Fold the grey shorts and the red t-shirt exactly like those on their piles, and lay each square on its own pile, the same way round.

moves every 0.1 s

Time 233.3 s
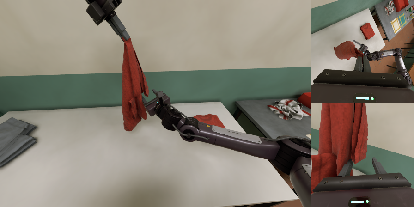C539 R493585375453506588584473547061e599576287 L478520365553585505573458446003e435493278 E503539

hold
hold
hold
hold
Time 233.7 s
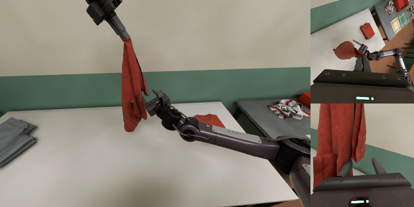C539 R493585375453506588584473547061e599576287 L478520365553585505573458446003e435493278 E503539

hold
hold
hold
hold
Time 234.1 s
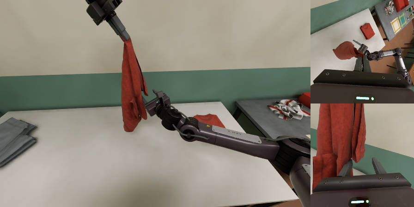C539 R493585375453506588584473547061e599576287 L478520365553585505573458446003e435493278 E503539

R498498497
R496496496
R495493496500500501500
R495491496
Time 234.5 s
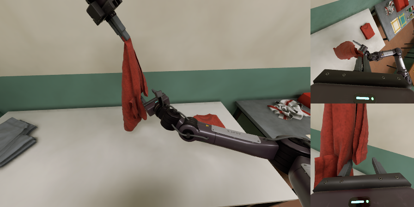C539 R491584375453506588584473547061e598576287 L478520365553585505573458446003e435493278 E503539

R496489495
R497488495
R498489496
R498490497
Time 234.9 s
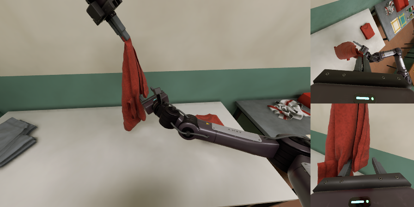C539 R490579373453506588584473547061e598575288 L478520365553585505573458446003e435493278 E503539

hold
hold
hold
R501499499
